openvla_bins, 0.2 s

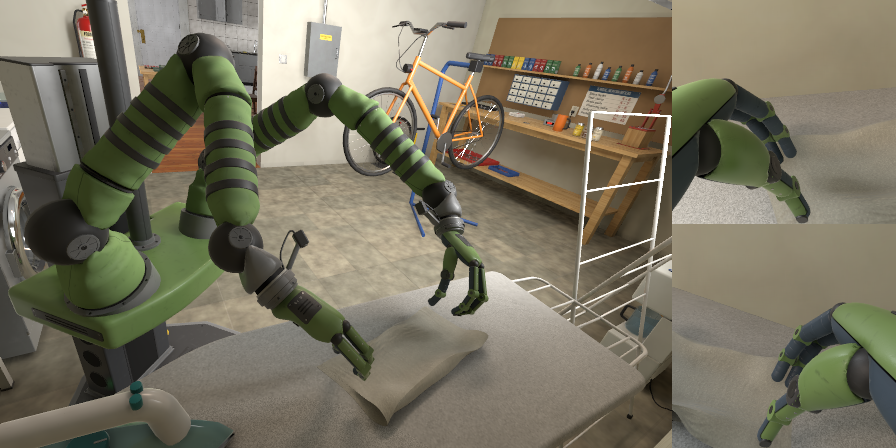R 18 213 546, 38 74 56, 65 22 -73, 42, tips 15 13 146, 23 70 144, 6 70 144. L 226 164 694, -33 94 -1, -65 -22 73, 42, tips 14 -13 146, 23 -70 144, 6 -70 144. Camera 1371, 12 -88 -46

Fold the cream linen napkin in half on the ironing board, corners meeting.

110 102 121 138 125 136 93 128 128 128 128 128 128 128 128 128 127 97 137 138 125 137 93 128 128 128 128 128 128 128 128 128
